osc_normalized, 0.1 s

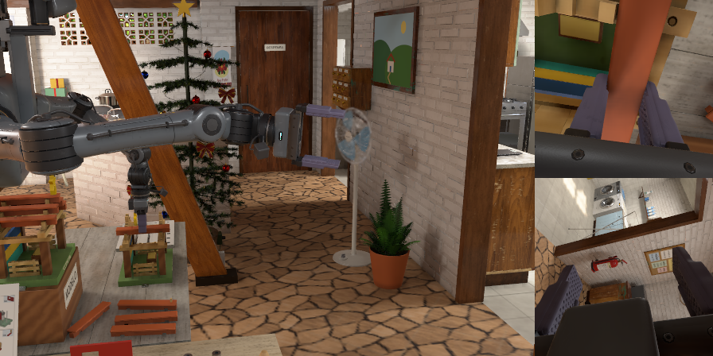R 754 -559 1499, 87 -49 -10, 3 -14 99, 94. L 388 459 1003, 0 0 -100, -9 -100 0, 33. Base. Camera 347 -1550 1692, 25 94 -25, 97 -26 -1

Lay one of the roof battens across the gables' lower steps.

[0.000, 0.000, 0.000, 0.000, 0.000, 0.000, -1.00, 0.000, 0.000, -0.014, 0.000, 0.000, 0.000, 0.51, 0.000, 0.000, 0.000]
